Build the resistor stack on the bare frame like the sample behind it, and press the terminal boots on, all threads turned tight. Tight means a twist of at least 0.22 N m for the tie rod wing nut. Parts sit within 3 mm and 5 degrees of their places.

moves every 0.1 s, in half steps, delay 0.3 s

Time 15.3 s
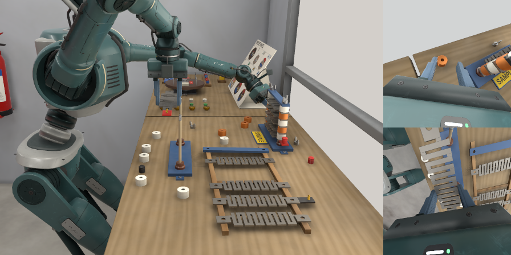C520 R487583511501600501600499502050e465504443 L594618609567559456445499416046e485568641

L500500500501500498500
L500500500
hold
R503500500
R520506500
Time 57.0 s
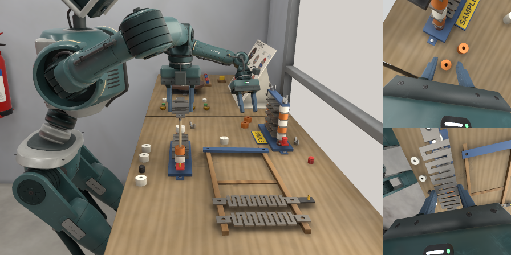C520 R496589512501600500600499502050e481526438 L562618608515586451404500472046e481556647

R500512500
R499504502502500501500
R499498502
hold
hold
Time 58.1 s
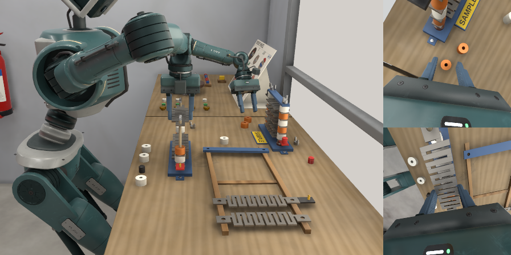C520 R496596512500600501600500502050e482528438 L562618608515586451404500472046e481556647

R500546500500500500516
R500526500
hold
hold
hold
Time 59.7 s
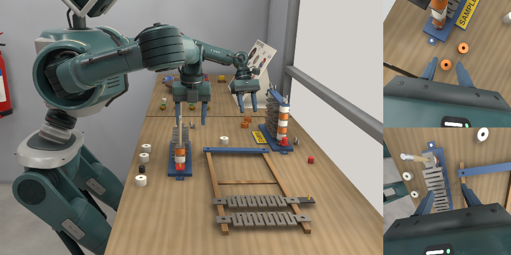C520 R506602524499599513600500509065e489534443 L562618608515586451404500472046e481555647

R578530579530486504500
R565548569528486504500
R551562558523488506500
R535560540518492504500
R521548525510496500500
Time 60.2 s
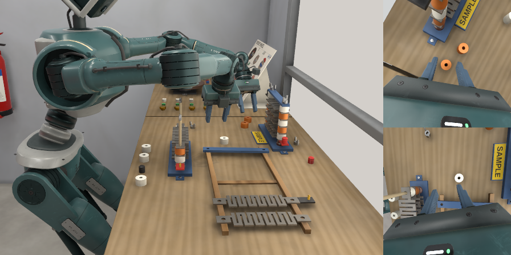C520 R526607544491592539597500523046e497546454 L562618608515586451404500472046e481556647

R510526510
hold
R500500500500500500500
hold
hold
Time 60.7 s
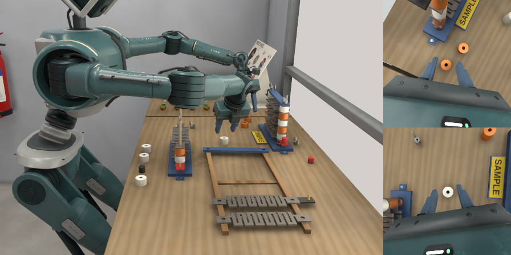C520 R533618552486587548596499528046e501560463 L562618608515586451404500472046e481556647

R497518500 L497518500
R497536500 L497536500
R498544499 L499542502
R500536500 L500536500
R500522500 L500522497
hold
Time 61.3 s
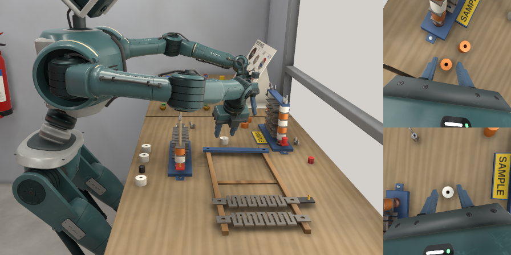C520 R533623552486587548596500528046e501562463 L561623608515586451404500472046e481557647

hold
R500500500500500500460 L500498500500500500460
R500500500500500500460 L502500501500500500460
R500500500500500500460 L502500501500500500460
R500500500500500500465 L500500500500500500465
hold
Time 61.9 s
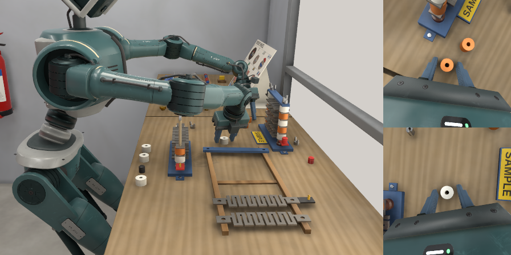C520 R533627552486587548596500528044e501564464 L561627607515586451404500472044e482560646

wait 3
R500496497 L500496500
R498482496 L497482498
R495462491 L492466494
R483446474 L479458481500502500500
R469438452 L463458466500504500500
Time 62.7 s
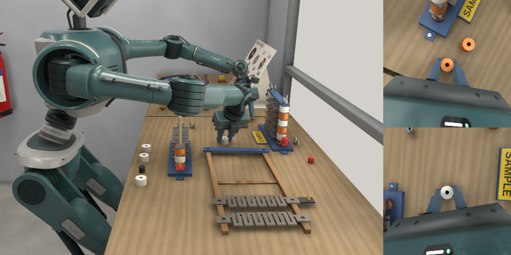C520 R533627552486587548596500529028e501564463 L561627607515586451404500472028e482560646

R461432436 L448456449500506500500
R458430427e465456422 L436454439500508500500
R461432421 L431456436500508500500e474462520
R463432418 L431456433499508502500
R467432416 L431454433499508502500
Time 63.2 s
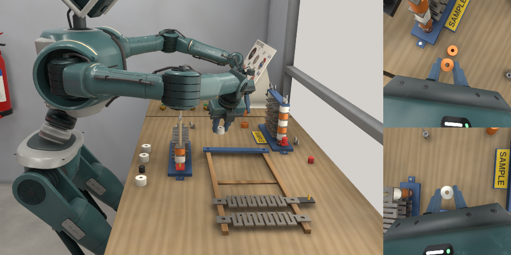C520 R528615545487587548596499528028e497557451 L556618602514586451404501474028e477553651

R471432414 L430456434502508501500
R474432413 L431456433500508500500
R471434414 L431456433499508502500
R462442412 L431456433499508502500
R454452410e426492442 L431454433500510500500e499462489
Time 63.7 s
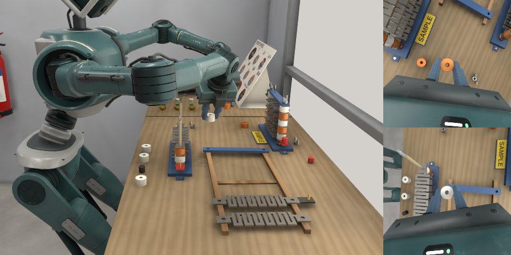C520 R518595521487587548596499528028e484548431 L535605583510586451402500481028e471544655

R446466414 L431454433500510500500
R442480421 L431456433500508500500
R450492440 L431456433499508502500
R463498460 L432456434499508502500
R479500481 L437458438500508500500
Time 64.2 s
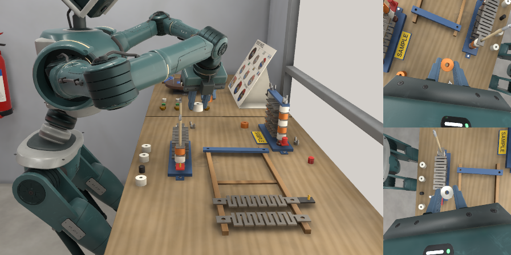C520 R507581498487587548596499528028e465547416 L516593566506586450401500489028e470536654

L442462444500508500500
L453470456
L468480470499504502500e504476482
L484490485
hold
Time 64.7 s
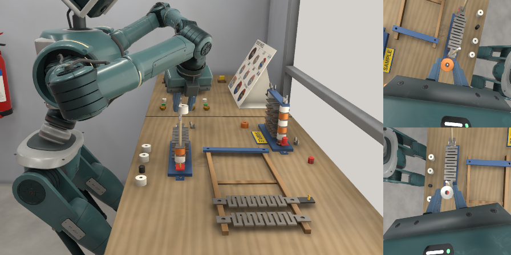C520 R498580489486587548596500528028e454549410 L498583549502587450400500496028e472527647

hold
L500500500
hold
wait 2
R495506516 L499504482
R488510534 L500510464
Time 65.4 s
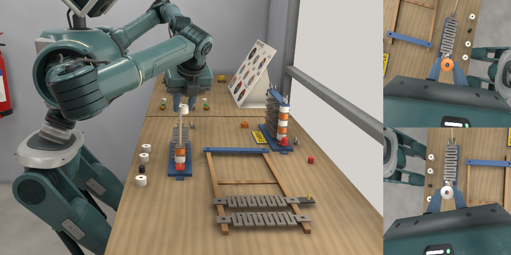C520 R498580489486587548596500528028e454549410 L494580545501586450400499498028e473524644

R488512534 L500512464
R491510524 L500512474
R494512513 L500512487
R498512506 L501512496498500499500
R499514502 L500512500
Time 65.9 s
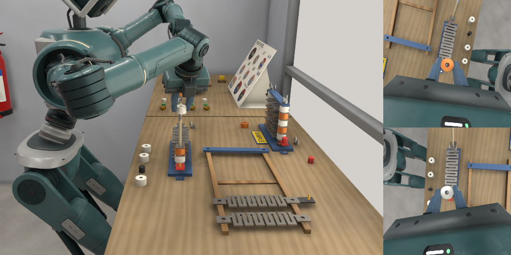C520 R496582494486587548596500528028e457549411 L494582539500587450400499498028e476522639

R500512500 L499512502
hold
R500502500
hold
hold
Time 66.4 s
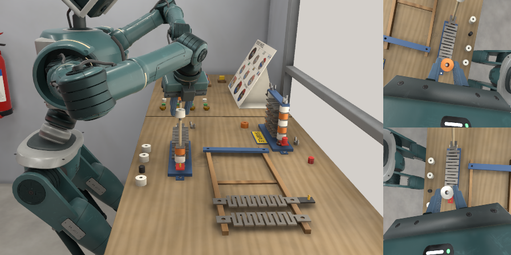C520 R496585496486587548596500528028e457550411 L494585538501586449400500498028e478523638

R497506498502500494500 L503504500501500506500
R494512498503500490500 L506510499500500510500
R494518498 L504518498
R494522498500500500500 L503522500
R496528499499500504500 L501526498
R496530499498498509500 L501528498501500496500
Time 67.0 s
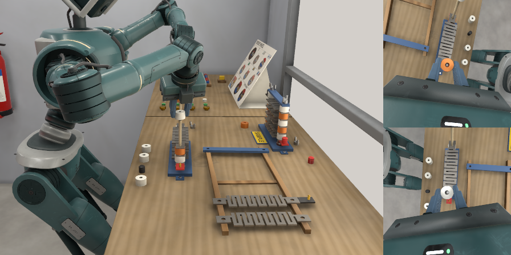C520 R496586496491586550596494528028e455551410 L494587538496586450400495498028e479525638

R497532500497498510500 L500528500501500493500e501492493
R498532499497500508500 L498530499499500492500e501492493
R498546499 L498542499
R500558500 L498556499501500498500
R500556500e503506502 L498556499
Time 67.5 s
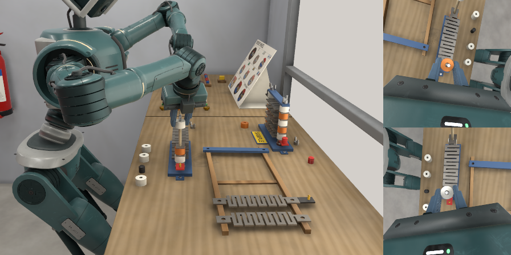C520 R496594496487586549596498528028e456552410 L494594538500586449400498498028e480526637

R500546500500500500518 L498546499500500500518
R500524500500500500500 L498526499
R498508499
hold
hold
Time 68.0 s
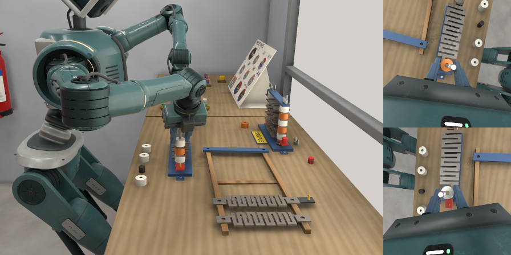C520 R496607496486587548596500528035e456555411 L493607538501586449400499498037e483529634

hold
R501498498 L500498503
R506488487 L502488514
R509480472500504500500 L504476531500498500500
R514482453496512499500 L514472554500494500500
R518490435494522498520 L526476574500488500500
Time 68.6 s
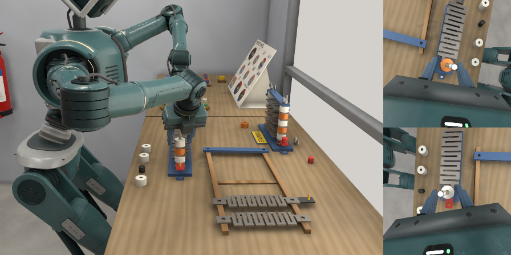C520 R496606495486587548596500528046e456555411 L493607538501586450400499498046e484529634

R524498417491530498500 L544490583500486500500e449516564
R529502405490534500500 L563504582500488500500
R530504404490536500500 L576514578500488500500
R529504408487538500500 L581518579502488501500
R530504419487538500500 L582520574503488500500
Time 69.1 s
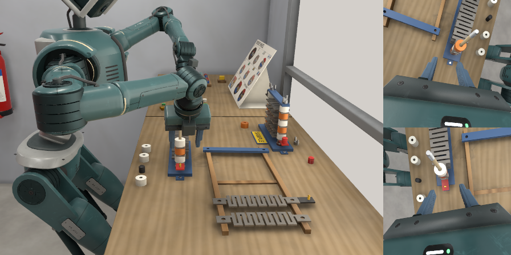C520 R501603479496589545599500510062e446555407 L501601555505586449401500489046e473532649

R531508428489536501500 L585522570501488498500
R533512439490536503500 L588526566500490500500
R532512446489538504500 L589528562500492500500e516520492
R532514456489538504500 L592530555500492500500
R531516464489536504500 L593532550501492498500
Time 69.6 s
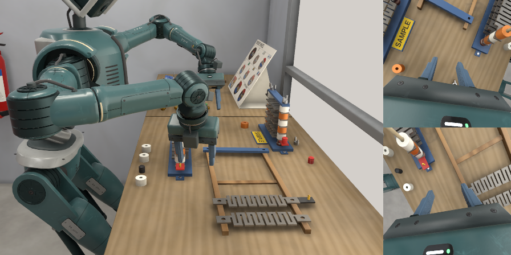C520 R509605456509593536597500476066e436557405 L523606574511586450402500479046e469540656

R533518470489536504500 L589534542
R534518473489538504500 L583534537500496500500
R534518476491538505500 L566526529500496500500
R534518476492538507500 L545518520
R531518476492536507500 L524508511
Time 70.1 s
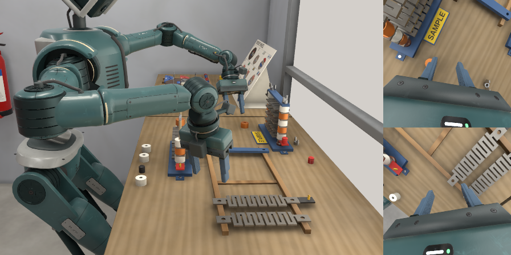C520 R517609446515596523583500445066e438557405 L548615588513586451404500474046e476547651

R531518476491536508500
R531516476493538509500e537492511 L501500498e501500498
R533516478494538508500e537490511 Le498492499
R533514475494536508500
R531514476495536509500
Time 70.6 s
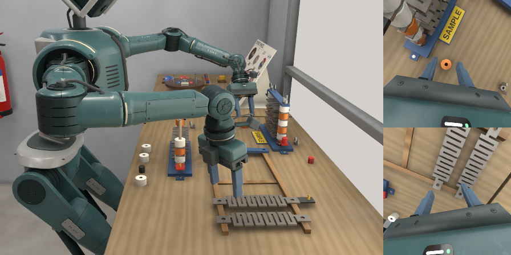C520 R526614439513599510559500419066e447557407 L556618591514586451404500472046e481552646

R531512476495538509500
R530512475497538510500
R529510477497536510500
R527508478498532509500
R521504483498524506500
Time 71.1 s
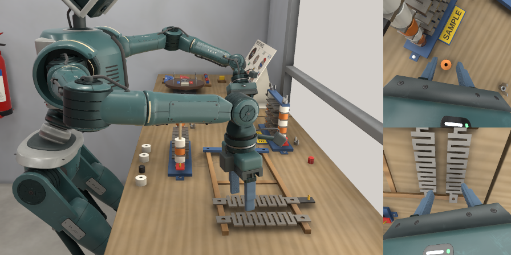C520 R533617433508600503531500405066e457555411 L556618591514586451404500472046e481551646

R514502488499518504500
hold
hold
hold
R501500498
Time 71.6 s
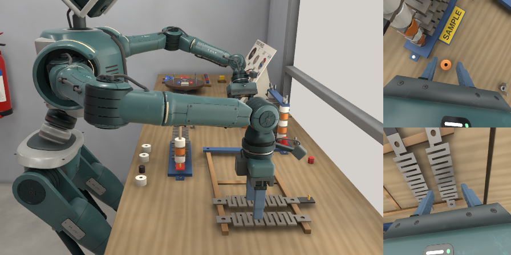C520 R540619428500600500504500400066e465555415 L556618591514586451404500472046e481551646

hold
hold
hold
R499518502
R499536502
R500544500
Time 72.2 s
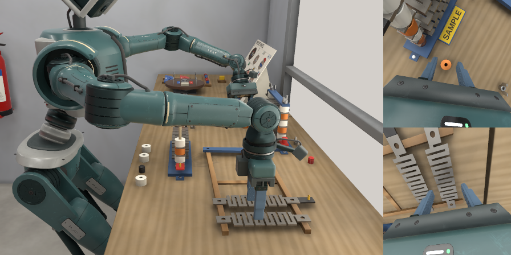C520 R540619428501600500505500400066e466555416 L556618591514586451404500472046e481551646

R500538500
R502522501
hold
R500500500
R500500500500500500460
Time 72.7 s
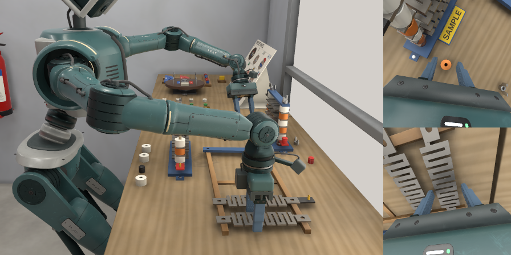C520 R540628428500600500505500400066e466558416 L556618591514586451404500472046e481551646

R500500500500500500460
R500500500500500500460
R500500500500500500460
R500500500500500500490
R500500500500500500490
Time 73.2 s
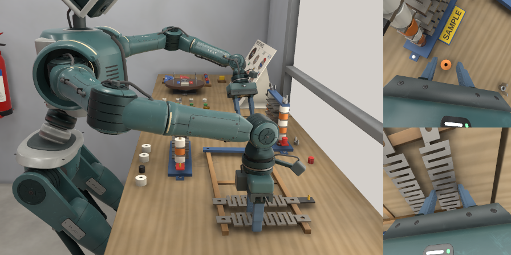C520 R540628428501600500505500400050e467558416 L556618591514586451404500472046e481551646

R500500500500500500490
hold
R500496500
R498482503500502500500
R495464509500504500500
R491460524500512500500
R486464540500520500500
R477466558500528500500e492480497
R472466572500534500500
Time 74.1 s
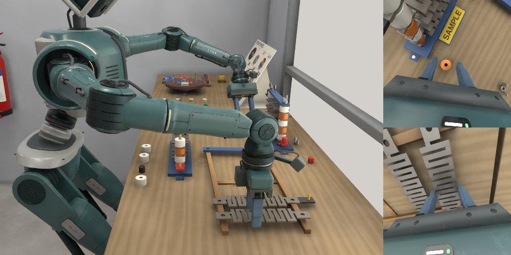C520 R539624429500600500503500400050e466557416 L556618591514586451404500472046e481551646

R469466578500538500500
R470466581502538501500
R470466581502540501500
R468466582500540500500
R468466582500540500500
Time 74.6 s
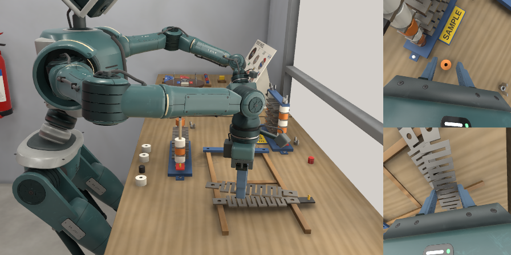C520 R534615445501600500477500403050e465553415 L556618591514586451404500472046e481551646

R470464581500540500500
R468466579502540501500
R468466579502540501500e527474524
R470466581500540500500
R470466581500538500500
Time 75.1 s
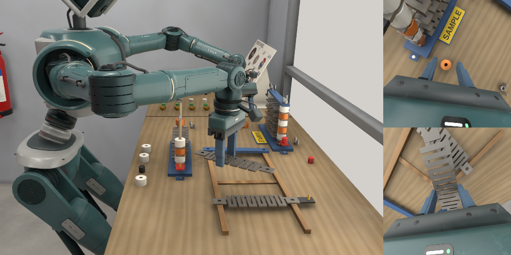C520 R526606467501600500444500417050e468550418 L556618591514586451404500472046e481551646

R468466579500538500500
R468466579500540500500
R468466582500540500500
R470464581502540501500
R470466581502540501500
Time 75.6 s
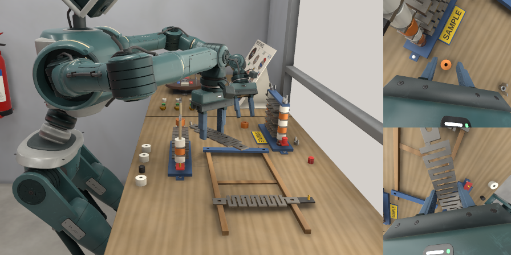C520 R517598488501600500418500443050e476544425 L556618591514586451404500472046e481551646

R468466579500540500500
R471468576500538500500e525460558
R473470570500534500500
R480476555500528500500
R485482539500520500500
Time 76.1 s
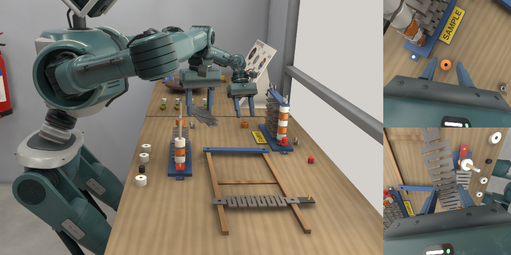C520 R509589510500600500403500476050e486536438 L556618591514586451404500472046e481551646

R492490519
hold
hold
hold
hold
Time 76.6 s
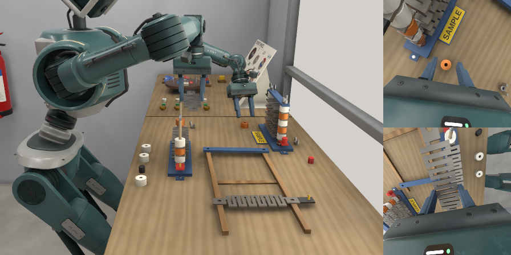C520 R504583523500600500400500498050e490529449 L556618591514586451404500472046e481551646

R480506500e491482498
R461512498e474448500
R457514497e465432506
R466514498497502500500e469440511
R480516500e481464511
R493518499e493484505
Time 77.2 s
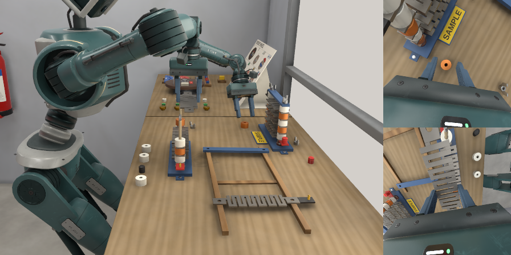C520 R502584523500600500400500497050e487524449 L556618591514586451404500472046e481551646

R500520500e501494506
R500522500e501494506
R500522500e499494507
R500518500e499494504
R500510500e499496502
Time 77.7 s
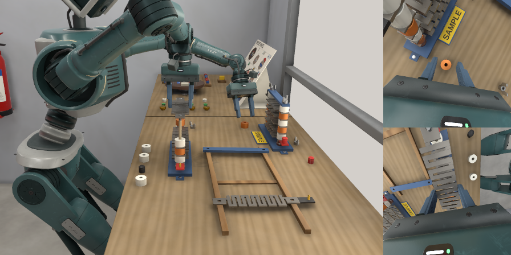C520 R496589523500600499400500498050e483516451 L556618591514586451404500472046e481551646

Re500498500
hold
hold
hold
R500512500e499496504 L499518502
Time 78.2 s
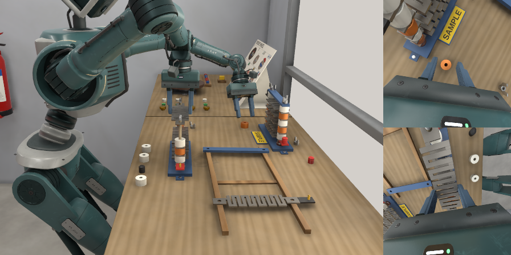C520 R496593523500600499400500498050e483515453 L556618591514586451404500472046e481551646

R500528500e500492513 L497536500
R500540500e501488521 L498544499
R500544500e501486524 L500536500500498500460
R500540500e501488524 L500522500500498500460
R500532500500500500516e501490521 L502506501498500499460
R500516500e500492513 L500500500500500500466
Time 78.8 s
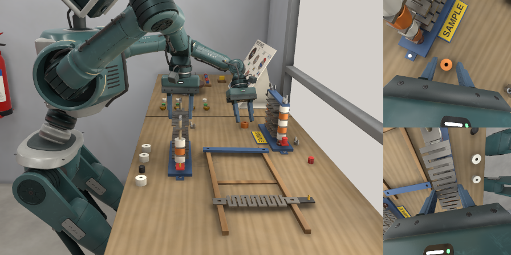C520 R496599523500600499400500498050e484514455 L556624591514586451404500472046e482554646

Re499496504 L499500502500500500500
R500500500
L500496500
L498482496
R500498500 L495466491
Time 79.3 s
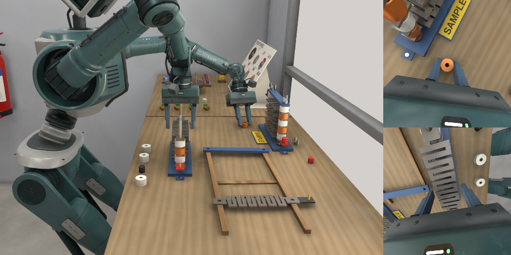C520 R496606523500600499400500498066e484512460 L556627591514586451404500471029e482555645

R500482497500498500500 L483458474501502498500
R505462494500494500500 L470458454500504500500
R515442481501484498500 L458458434500506500500
R525430469500474500500 L449460419500508500500
R532420462502466501500 L444460413500508500500
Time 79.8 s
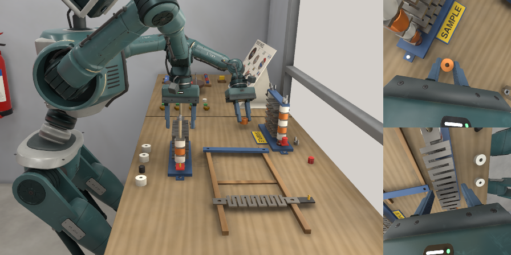C520 R496605523500600499400500498066e483511459 L555622590514586451404500472029e481552646

R535418459500464500500 L444460413500508500500
R539426454500462500500 L446460414499508502500e509458476
R543438452500462500500 L446460414499506502500
R548454449500462500500 L444460413500506500500
R552470444500462500500 L444460413500508500500
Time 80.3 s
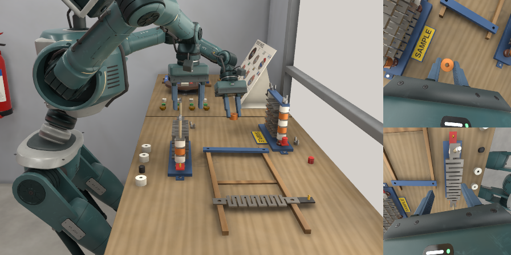C520 R502585514501600500403501474066e476511447 L540611568511586451402500478029e481543645

R557490441498462499500 L444460413500508500500
R562504437498460499500 L446462414500508500500
R564518435500460500500e505528478 L446460414500508500500
R560528433500462500500 L444460413499508502500
R553538432498462499500 L444460413499506502500
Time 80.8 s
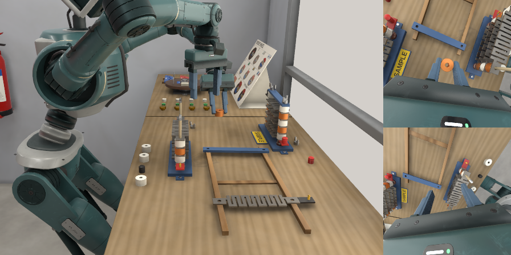C520 R515575500501600500418501442066e473516437 L525600545508587450401500484029e484532635

R546546432498462499500 L444460413498506499500e505460435
R539554431501462498500 L443460414498508499500e500458432
R532562431501460498500 L444460415500508500500
R524570430500460500500 L449462419499506502500
R517576430500462500500 L451466426499506502500
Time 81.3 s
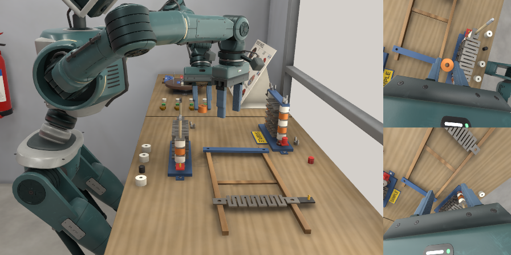C520 R530583482500600500443500418066e475525431 L510590523504586450400500491029e487522619

R513580429498462499500 L462472442
R512580430498462499500 L474480459500504500500
R514576434500464500500e492532484 L488490480
R513570439500466500500e494528488
R510556452501474498500e495522491 L500498500
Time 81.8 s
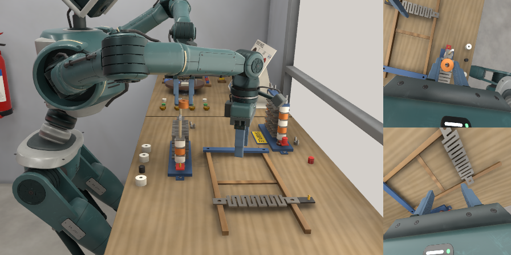C520 R536602463500600500476500403066e472537424 L496581503501587450400499496029e486515602

R506540467500482500500
R504518482498490499500
L502500501
hold
R499500502
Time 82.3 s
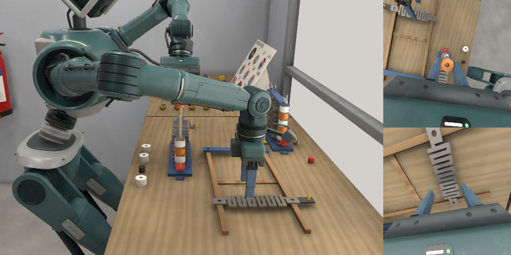C520 R539618448500600500503500400066e471544421 L495580500500587450400499498029e486514600

L500500497
L499506482
L502510466
L502514466
L501512476
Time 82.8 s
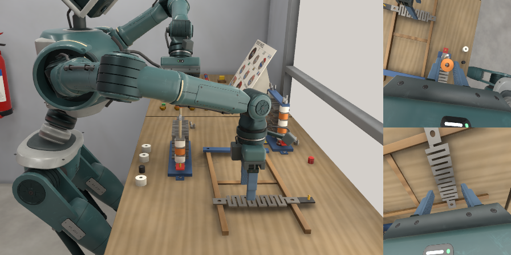C520 R539619448501600500504500400066e471544421 L495580500501587450400499498029e486514600

L500512487
L501512496
L500512500
L499510502
L500508500
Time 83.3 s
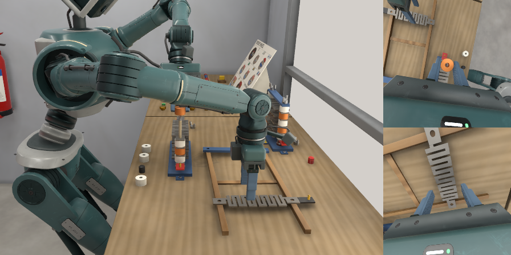C520 R539619448501600500504500400066e471544421 L495584493500587450400499498029e487516593

hold
L500500500
hold
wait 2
L503504500499500504500
L504510501500500510500
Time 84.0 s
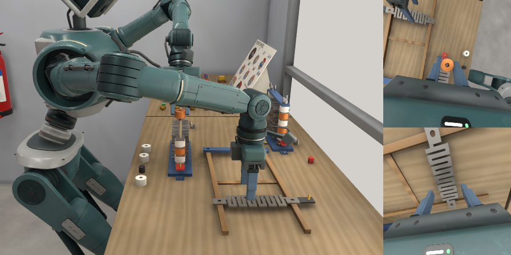C520 R539619448501600500504500400066e471544421 L495586493500587450400499498029e488517592

L504516501
L503520500
L503526500500500497500
L500528500499500494500
L500532500499500492500e493488487
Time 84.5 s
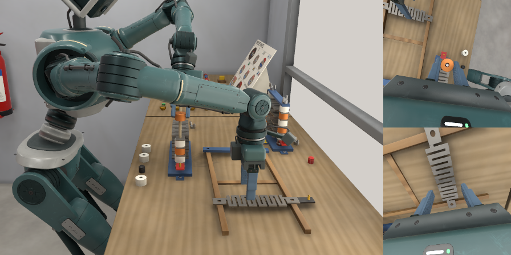C520 R539619448501600500504500400066e471544421 L495588493496586450400494498029e490520593

L498534499501500493500
L498538499501500496500
L500542500501500498517
L500530500500500500500
hold
